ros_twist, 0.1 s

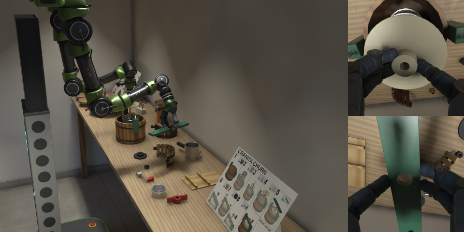R 521 -263 1046, 0 0 -100, -30 95 0, 34, tips 0 -27 145, 12 24 146, -12 24 146. L 451 202 1055, 0 -1 -100, 25 97 -1, 21, tips 0 20 144, 12 -18 146, -12 -19 146. Base. Camera -189 -1892 1753, 39 86 -34, 91 -41 2

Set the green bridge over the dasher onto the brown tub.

right_twist: {linear: {x: 0.000, y: 0.000, z: 0.000}, angular: {x: 0.00, y: 0.00, z: 0.00}}
right_gripper: {position: 0.020}
right_thumb: {thumb_x: 0.000, thumb_y: 0.000, thumb_z: 0.000}
right_index: {index_x: 0.000, index_y: 0.000, index_z: 0.000}
right_middle: {middle_x: 0.000, middle_y: 0.000, middle_z: 0.000}
left_twist: {linear: {x: 0.001, y: 0.000, z: -0.029}, angular: {x: -0.09, y: 0.03, z: 0.00}}
left_gripper: {position: 0.007}
left_thumb: {thumb_x: 0.000, thumb_y: 0.000, thumb_z: 0.000}
left_index: {index_x: 0.000, index_y: 0.000, index_z: 0.000}
left_middle: {middle_x: 0.000, middle_y: 0.000, middle_z: 0.000}
cmd_vel: {linear: {x: 0.000, y: 0.000}, angular: {z: 0.00}}
